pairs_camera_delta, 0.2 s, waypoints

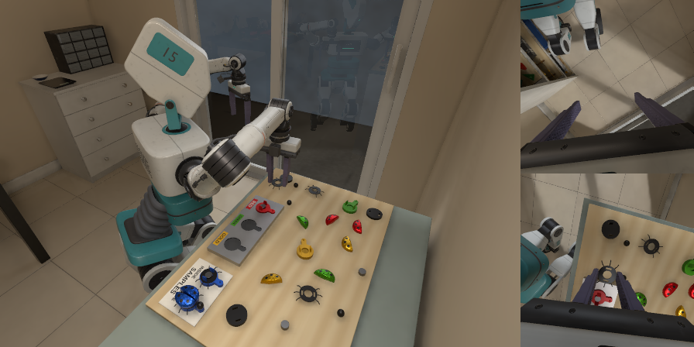R 60 24 980, 1 81 59, 91 24 -34, 42. L -97 -276 1393, 1 81 58, -54 -48 69, 128. Base. Camera 672, -1 -81 -58

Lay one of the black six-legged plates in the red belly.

R: position x=-30 y=+16 z=-43 rotation rx=-0.5 ry=+3.3 rz=+2.3 grip=-10 | L: position x=+0 y=+0 z=+0 | base forward=+0 left=+0 turn_left=+0.0
